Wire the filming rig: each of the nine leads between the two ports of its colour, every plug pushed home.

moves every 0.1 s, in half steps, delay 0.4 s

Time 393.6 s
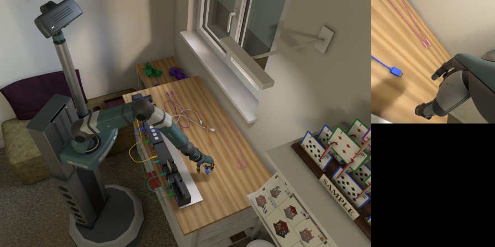C549 R545864481504598480596502526039t515509625i516582625m506543574e462739480

Rt500503499i500492499m500500497
Rt500501500i500499500m500500501
R500498500t500506499i500497499m500500499
Rt500501500i500501500m500500502
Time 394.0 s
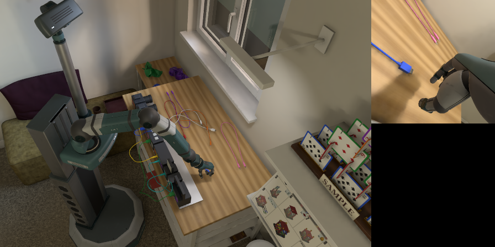C549 R547879482504598480596502527023t515520625i516574625m506543574e468753480

Rt500504499i500495499m500500499
Rt500501500i500500501m500500501
R500498500t500499501i500502501
Rt500498501
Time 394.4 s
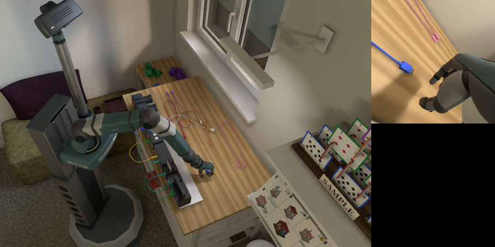C549 R547879482504598480596501527019t515523624i516570625m506543573e468754480

hold
Ri499501500
hold
R501500507499496498500
